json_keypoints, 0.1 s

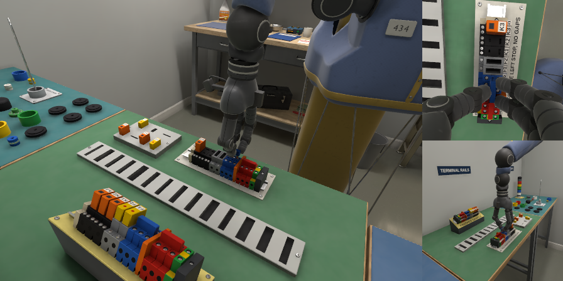R 515 -457 89, -1 1 -100, -95 31 2, 4, tips 0 -13 176, 15 13 178, -15 13 178. Camera 983 -429 418, -81 -15 -56, -21 98 5
{"arm": {"points": [516.3, -458.7, 208.5, 526.0, -460.8, 88.3, 503.3, -453.3, 88.8], "thumb": [0.0, -13.4, 176.3], "index": [15.2, 12.9, 178.1], "middle": [-15.2, 13.3, 177.9]}}

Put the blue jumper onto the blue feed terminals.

{"arm": {"points": [516.7, -458.5, 203.6, 524.5, -459.9, 83.4, 505.5, -453.5, 83.8], "thumb": [0.0, -2.5, 171.9], "index": [15.2, 4.1, 175.0], "middle": [-15.2, 4.8, 174.9]}}
